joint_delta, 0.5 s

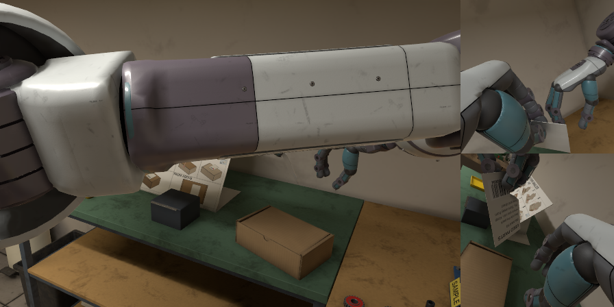R joints -66 129 59 80 159 -45 -81, 769 -249 1085, 8 26 -96, 29 92 28, 31, tips 21 32 153, 30 84 155, 6 83 154. L joints 70 26 -68 121 5 -70 78, 668 -149 1168, 47 -41 -78, -82 11 -56, 0, tips 21 -48 152, 30 -62 153, 6 -62 153. Torso joints 548. Base. Camera -109 -595 1470, 74 58 -34, 62 -78 3

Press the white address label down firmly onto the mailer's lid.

R501500500501500500500501t500500500i500500500m500500501 L499501501501497502502500t501496499i499505498m500500500 B500500500
